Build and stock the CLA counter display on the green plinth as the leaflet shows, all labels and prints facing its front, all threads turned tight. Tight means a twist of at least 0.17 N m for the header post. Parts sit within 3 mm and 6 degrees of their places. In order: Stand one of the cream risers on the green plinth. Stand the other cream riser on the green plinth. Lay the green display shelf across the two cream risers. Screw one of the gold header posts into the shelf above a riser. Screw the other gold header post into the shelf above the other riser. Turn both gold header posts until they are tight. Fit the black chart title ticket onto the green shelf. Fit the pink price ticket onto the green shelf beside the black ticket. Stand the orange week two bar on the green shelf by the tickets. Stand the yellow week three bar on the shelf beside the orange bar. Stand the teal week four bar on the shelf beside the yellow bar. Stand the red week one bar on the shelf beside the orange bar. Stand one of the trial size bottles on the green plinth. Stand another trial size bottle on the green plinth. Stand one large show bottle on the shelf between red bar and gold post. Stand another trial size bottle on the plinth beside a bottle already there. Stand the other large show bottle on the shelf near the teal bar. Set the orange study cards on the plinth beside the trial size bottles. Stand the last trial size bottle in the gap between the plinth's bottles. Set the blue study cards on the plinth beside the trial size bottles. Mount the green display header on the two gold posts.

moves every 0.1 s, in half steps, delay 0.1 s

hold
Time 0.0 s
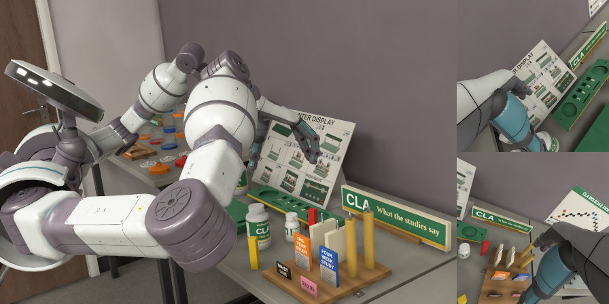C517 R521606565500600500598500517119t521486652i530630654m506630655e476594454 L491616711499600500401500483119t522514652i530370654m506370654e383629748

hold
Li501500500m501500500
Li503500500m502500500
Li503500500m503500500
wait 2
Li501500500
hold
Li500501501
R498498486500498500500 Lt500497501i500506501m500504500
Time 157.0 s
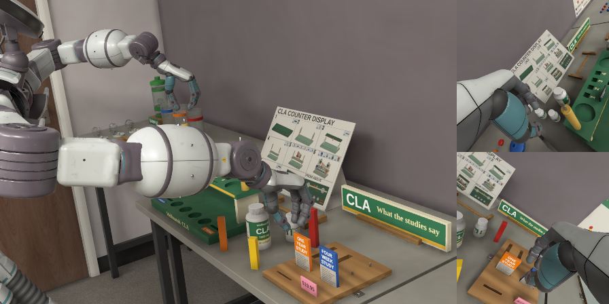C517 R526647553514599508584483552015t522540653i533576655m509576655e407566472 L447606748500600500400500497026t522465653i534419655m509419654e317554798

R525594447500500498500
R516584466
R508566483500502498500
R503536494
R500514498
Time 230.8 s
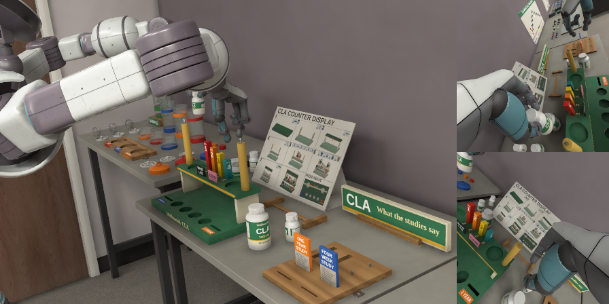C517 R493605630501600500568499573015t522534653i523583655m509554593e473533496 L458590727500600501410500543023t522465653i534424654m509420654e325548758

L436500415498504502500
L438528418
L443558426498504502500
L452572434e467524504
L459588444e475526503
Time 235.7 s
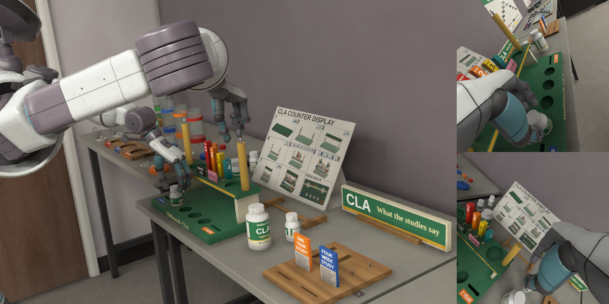C517 R493604631501600500569499573015t522534653i523583655m509554593e473533496 L435660697501600501413501549045t522475653i534410654m509410654e316572760

L503402504t500499500e486458500
L507390509e484462500
L510388513e490460499
L517390522500502502500e496460500
L524392531e504462499
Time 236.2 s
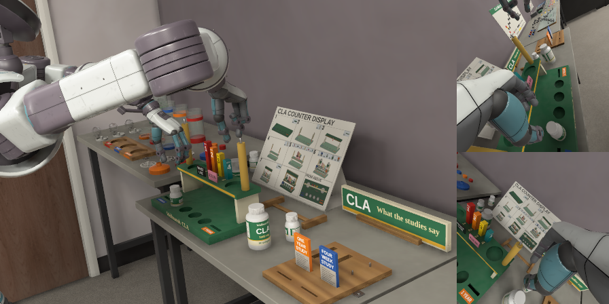C517 R493604630501600500569499573015t522534653i523583655m509554593e473533496 L437634700501600501413501549044t522474653i534410654m509410654e313562760

L531400540500504502500e510470499
L538402549e516470498
L545412560500504500500e527474497
L550424569500504502500e532478498
L557440578500504502500e545484497
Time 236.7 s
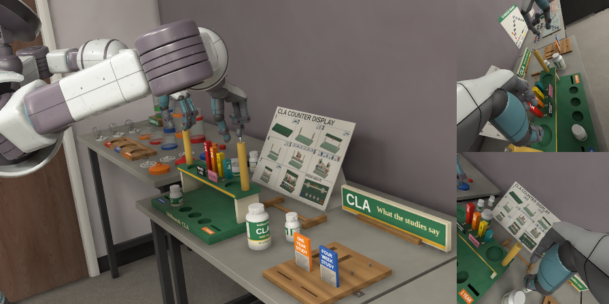C517 R493604630501600500569499573015t522534653i523583655m509554593e473533496 L447611713501600500415500552044t522474653i534410654m509410654e317555759

L562454582500506500500e551486496
L566474587500506500500
L568488589500506500500
L568512589
L568526589502504500500e565516492
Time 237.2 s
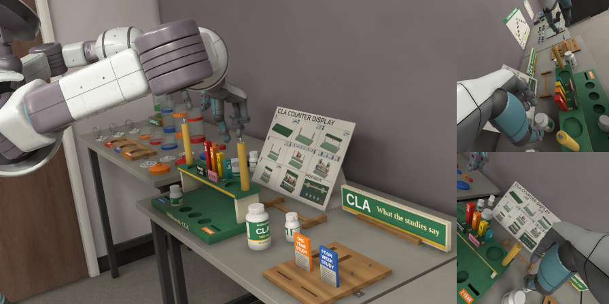C517 R493604630501600500569499573015t522534653i523583655m509554593e473532496 L464605735500600499417501556044t522474653i534410654m509410654e332555758

L564544585502506500500e566520490
L559558580502506500500e566528488
L552572571e562536488
L548580564502502498500e560538485
L540596553502504498500e556544485
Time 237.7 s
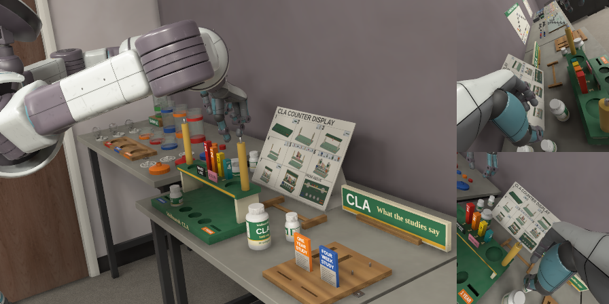C517 R493604630501600500569499573015t522534653i523583655m509554593e473533496 L478620755500600499420501560044t522474653i534410654m509410654e350563755

L535602547e550548484
L528608536e544552485
L523610529504502500500e540554483
L516610520e532554482
L510606513e526554483
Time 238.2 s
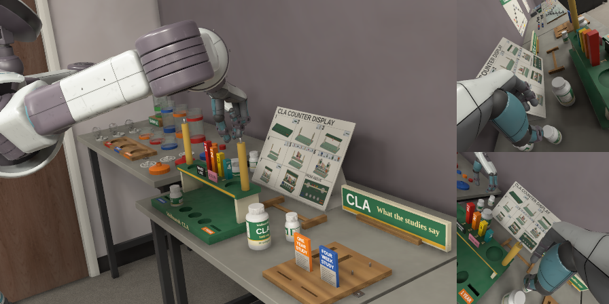C517 R493604630501600500569499573015t522534653i523583655m509554593e473533496 L485647764499600499421500562044t522474653i534410654m509410654e362577750

L505592507e518546488
L501574504e511536491
L500540502e504518497
L500512500
hold
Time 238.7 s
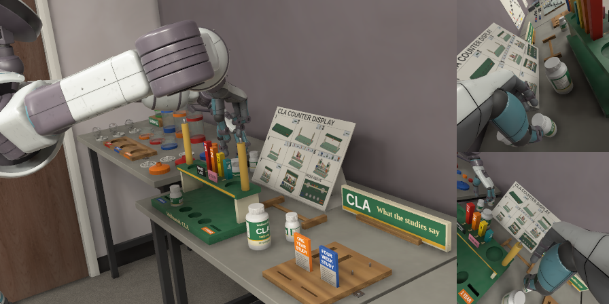C517 R493604631501600500569499573015t522534653i523583655m509554593e473533496 L486662765500600500421500562044t522474653i534410654m509410654e365584748

hold
L500518500
L500534502
L498542500
L500532500
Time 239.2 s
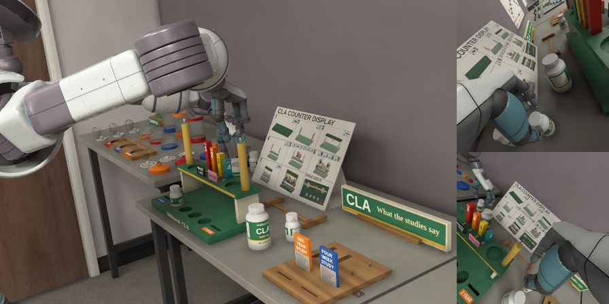C517 R493604630501600500569499573015t522534653i523583655m509554593e473533496 L485668765500600500421500562044t522474653i534410654m509410654e365587747

L500518500
hold
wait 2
Lt500498500i500501500m500502500
Lt500495500i500504500m500505500
Lt500495500
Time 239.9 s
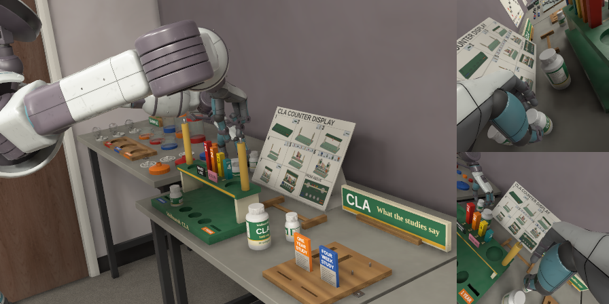C517 R493604630501600500569499573015t522534653i523583655m509554593e473533496 L485670765500600500421500562040t522472653i534412654m509412654e366588747

Lt500495500i500504500m500505500
Lt500496500i500504500m500505500
Lt499496500i500504500m500505500
Lt499496500i500504500m500505500
Lt500501500i500504500m499500500
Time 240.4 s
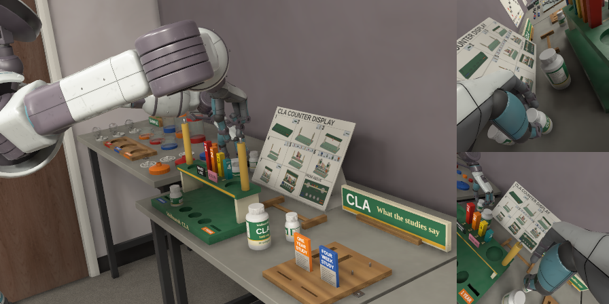C517 R493604630501600500569499573015t522534653i523583655m509554593e473533496 L485669765500600500421500562029t522467654i534417654m509418655e366588747

Li500504501m500499500
Li500504500
Li499506500
Lt500496499i499503499m500502499
Lt500491498i499503499m500504499
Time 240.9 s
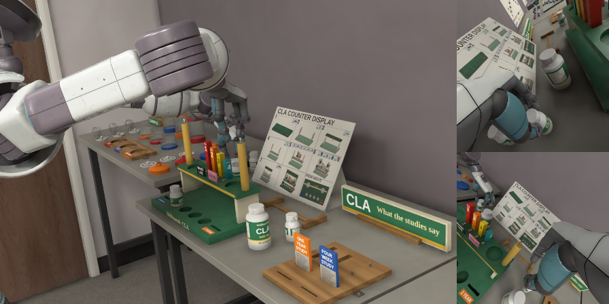C517 R493604630501600500569499573015t522534653i523583655m509554593e473533496 L485669765500600500421500562028t521469654i534423655m509418655e366588747

Lt501490498
L500496500t501490498i499504499m500503499
L500476500t501490498i499505498m500504498
L500450500t501489497i499506498m499505498e491470509
L500420500e484454512
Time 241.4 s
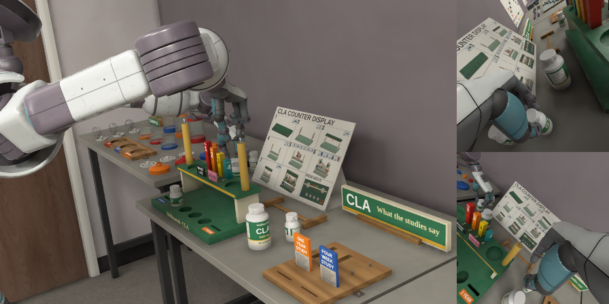C517 R493604630501600500569499573015t522534653i523583655m509554593e473533496 L485667765500600500421500562025t521466653i533423655m509419654e365586748

L499400496498498500500e482446514
L495390489t501489498e478444515
L492388481e474444515
L489392472500500500500e470446516
L488392464t501487497i499507498m500506498e468446514
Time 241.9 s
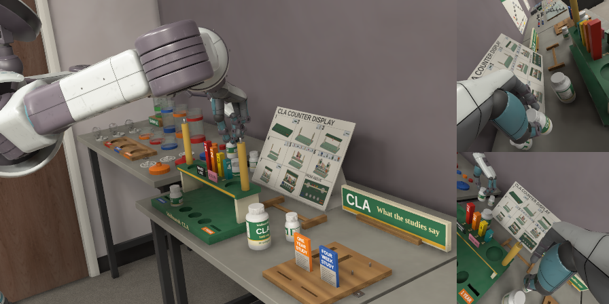C517 R493604630501600500569499573015t522534653i523583655m509554593e473533496 L484641762500600500421500561024t521466653i533423654m508419654e358572752

L483398456500498500500t501486497e466448514
L483402445498496500500t501484496i499508498m500507498e464450512
L478412435498496502500e463454509
L475420426e463456507
L472428418500496500500
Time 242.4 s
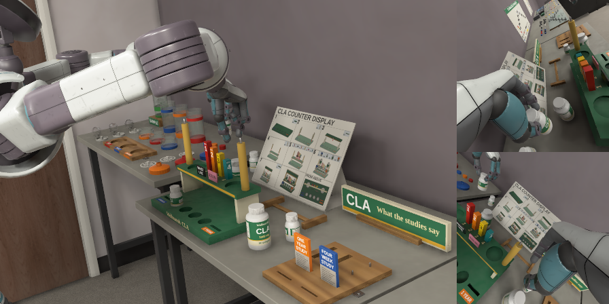C517 R493604630501600500569499573015t522534653i523583655m509554593e473533496 L480616749500600500419500559024t521465653i534423655m509419654e349559755

L469440411498496500500
L468450403498496502500
L466460401498496502500e469472504
L466474397498496500500e471468502
L465486395498494500500
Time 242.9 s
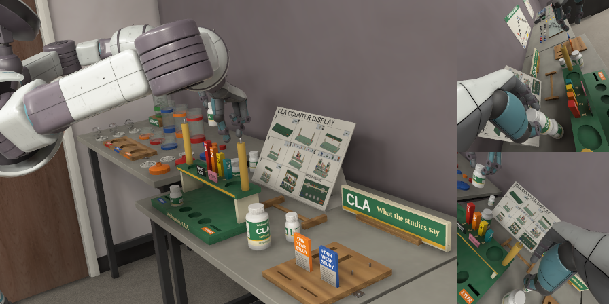C517 R493604630501600500569499573015t522534653i523583655m509554593e473533496 L472603725500600500417500556024t521465653i534423655m509419654e340551757

L463496393
L463510393498496502500
L464528397498496502500e494488499
L468538401498494500500
L467552407500496500500
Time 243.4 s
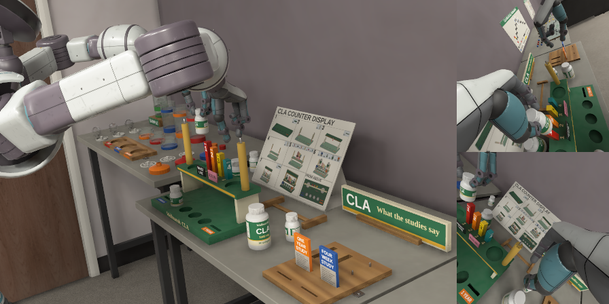C517 R493604630501600500569499573015t522534653i523583655m509554593e473533496 L462605698499600500414500552024t521465653i534423655m509419654e337547756

L469564411500496500500
L473576422
L476582431498498500500e525520497
L481594441498498500500e524526499
L484600452498498500500e524534499
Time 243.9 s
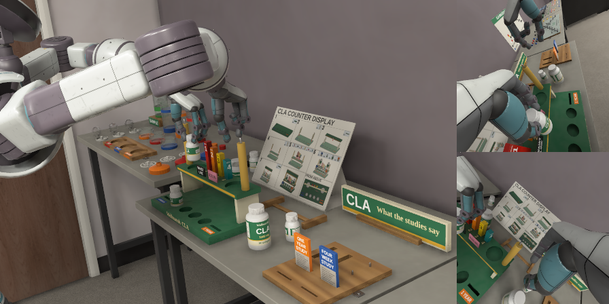C517 R493604630501600500569499573015t522534653i523583655m509554593e473533496 L455623677499600500413499549024t521465653i534423655m509419654e342551756

L487606462
L489608472500498500500
L494608483e522558499
L497600492e516556498
L498580498e512544498
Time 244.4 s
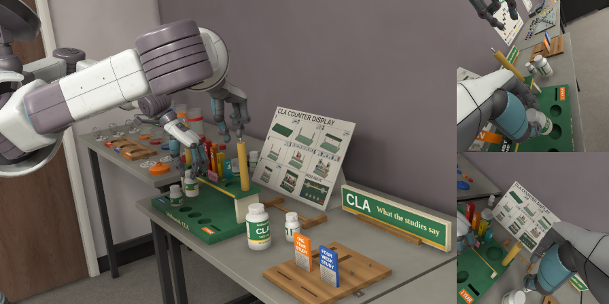C517 R493604630501600500569499573015t522534653i523583655m509554593e473533496 L453650669499600500412499548024t521465653i534423655m509419654e349565755

L498558500t502485496m500508497
L500532500
Lt501490498i499505499m500506498
hold
Li499506498
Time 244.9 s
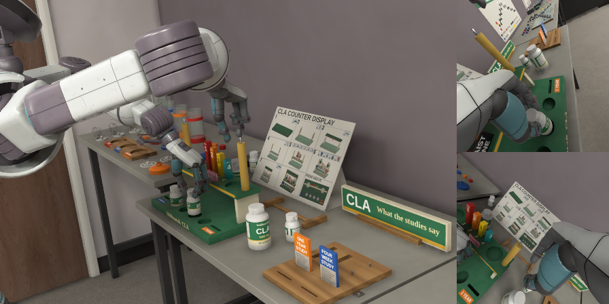C517 R493604630501600500569499573015t522534653i523583655m509554593e473533496 L452661669499600500412499548024t521465653i534423655m509419654e350569755

hold
L498502500498500498500
L496506501
L496508501498500498500
L500508500
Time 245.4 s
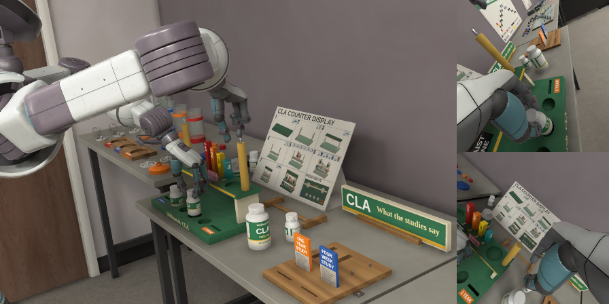C517 R493604630501600500569499573015t522534653i523583655m509554593e473533496 L452661669500600499412501548024t521466653i534423654m509420654e348571756

L500510500
L500512500
L500508500
hold
hold
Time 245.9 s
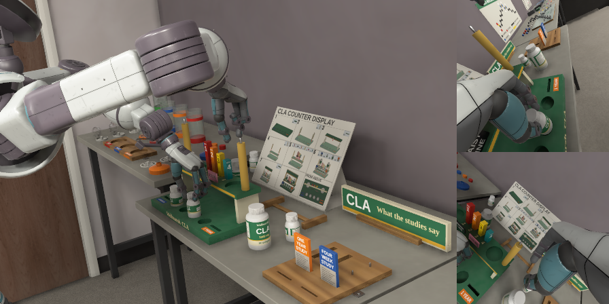C517 R493604630501600500569499573015t522534653i523583655m509554593e473533496 L452663669501600499412501548024t521466653i534423654m509420654e348572755

hold
L500512500
L500522500
L500518500
hold
Lt501488497
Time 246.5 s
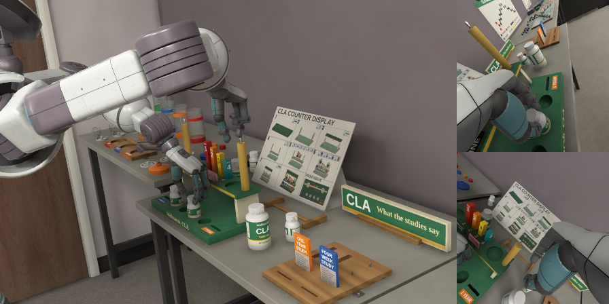C517 R493604630501600500569499573015t522534653i523583655m509554593e473533496 L452666669501600499412501548024t521466653i534423654m509420654e349574755

Lt501489498i499505499
L500502500t501492498i499503499m500504498
Lt500497500i500501500m500501500
Lt500501500i500500499m500499500
Li500499500
Lt500501500m500499500
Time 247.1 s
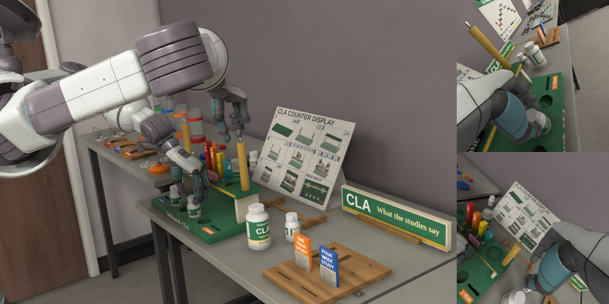C517 R493604630501600500569499573015t522534653i523583655m509554593e473533496 L452666669501600499412501548027t521467654i534422654m509418654e349574755

L500500500t500501500i500499500m500499500
L500498500t500503500i500497500m500497500
L500496500t500507500i500491500m500493500
L500492500t500508500i500488500m500491500
L500476500t500509500i500488500m500490500
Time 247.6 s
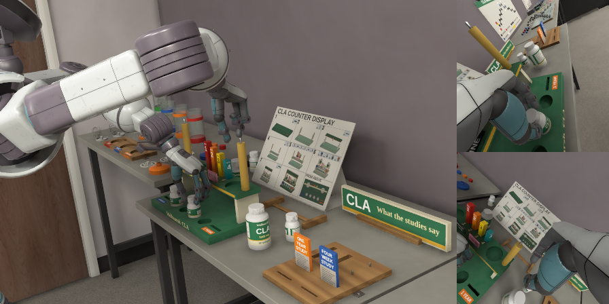C517 R493604630501600500569499573015t522534653i523583655m509554593e473533496 L452666669501600499412501548038t521472654i534415655m509413654e349574755

L500454502t500507500i500491500m500492500e496466501
L501426504m500496500e492450503
L505406507500496500500e490440503
L512398518500492500500
L519396529500486500500
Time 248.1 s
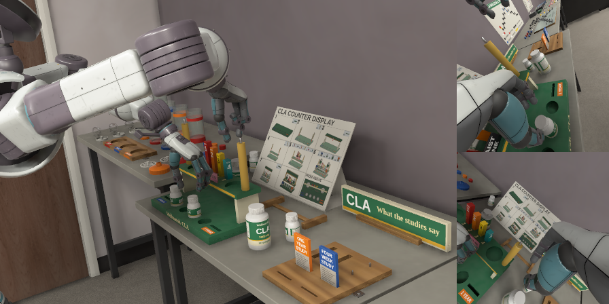C517 R493604630501600500569499573015t522534653i523583655m509554593e473533496 L453649670501600499411502546056t521480654i534404655m509404654e346562756

L527404544500480502500
L534412555500474502500e488452499
L542422566500470502500e492456497
L545432574502466500500e494466497
L549448579502464500500e498474498
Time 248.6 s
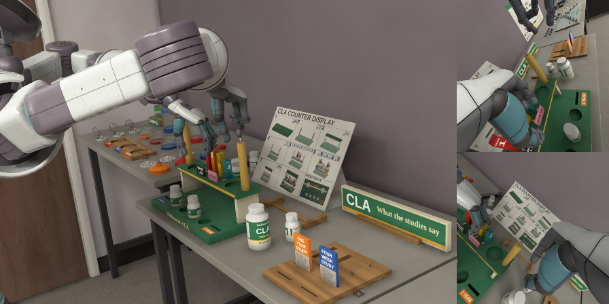C517 R493604630501600500569499573015t522534653i523583655m509554593e473533496 L461627684501600498404501526056t521480654i534404655m509404654e342552756

L551462579502464500500e509478495
L552472581502462500500
L550484581502462500500
L548500581500462500500
L550512581502462500500e527500493
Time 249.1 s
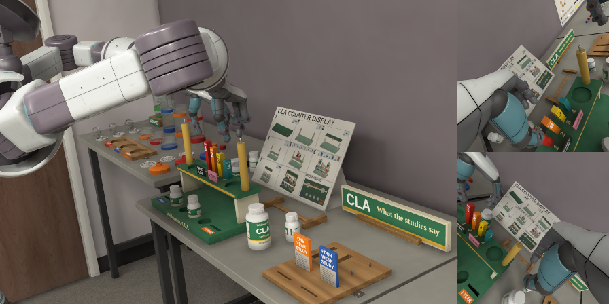C517 R493604630501600500569499573015t522534653i523583655m509554593e473533496 L474619704500600499400500494056t521480654i534404655m509404654e346549755

L551530579502462500500e533506492
L551544577502464500500e539516491
L546566570502468500500e537530493
L537584559502472498500e537536493
L525600541502480498500e531544494
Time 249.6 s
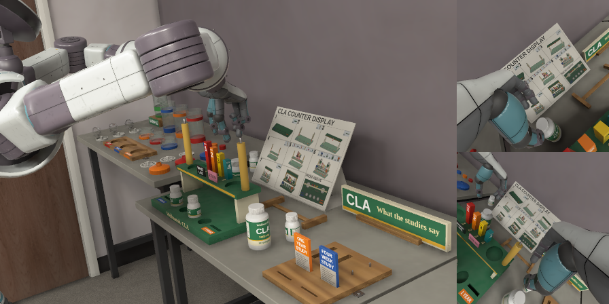C517 R493604630501600500569499573015t522534653i523583655m509554593e473533496 L486629723499600498407498463056t521480654i534404655m509404654e355554753

L515600526502488498500e525548495
L506586513e519544496
L502568502e512534498
L500540498502500500500
hold
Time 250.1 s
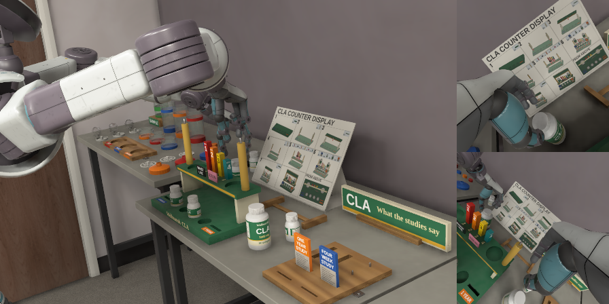C517 R493604630501600500569499573015t522534653i523583655m509554593e473533496 L489650728500600499410499456056t521480654i534404655m509404654e359563752

hold
hold
L498520500
L500536500
L500544500
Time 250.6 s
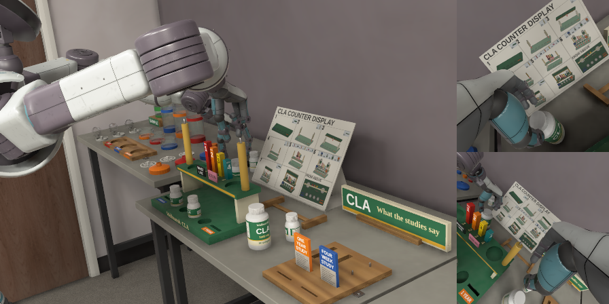C517 R493604630501600500569499573015t522534653i523583655m509554593e473533496 L489653728499600500410499456056t521481654i534404655m509404654e360565752

L502532502
L500520500
hold
L498500498500500498500
hold
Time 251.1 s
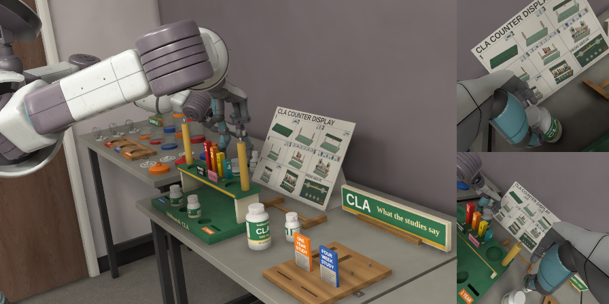C517 R493604630501600500569499573015t522534653i523583655m509554593e473533496 L489658728499600500410499456056t521481654i534404655m509404654e360568751

hold
Lt501496500i500502500m500502500
Lt501493500i500505500m500505500
Li500505500m500505500
Lt500495500i500505500m500505500
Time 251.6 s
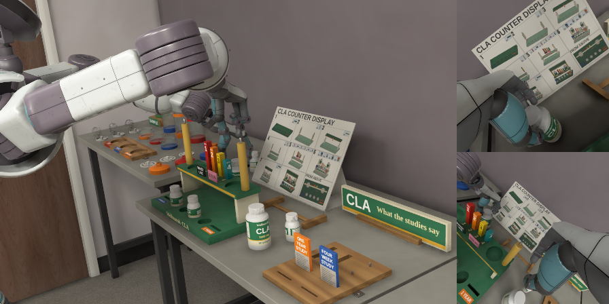C517 R493604630501600500569499573015t522534653i523583655m509554593e473533496 L489658728500600500410500456048t522476654i534407655m509407654e360568752

Lt500496500i500505500m500505500
Lt500496500i500505500m500505500
Lt500496500i500505500m501500500
Lt500500499i500505500m500499500
Lt500494498i499503499m500504499
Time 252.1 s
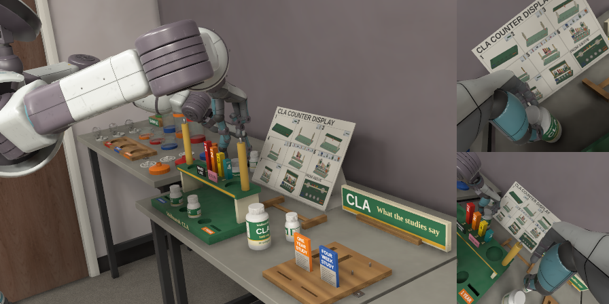C517 R493604630501600500569499573015t522534653i523583655m509554593e473533496 L489658728500600500410500456039t522472654i534414655m509411655e360568752

Lt501483496i499507498m499509497
L500496500t501481496i499507498m500509497
L500476500t502480496i499508498m500509498e500480500
L500448500t502480495i499509498m500510497
L498416500500502500500t502478495i498510498m499511497
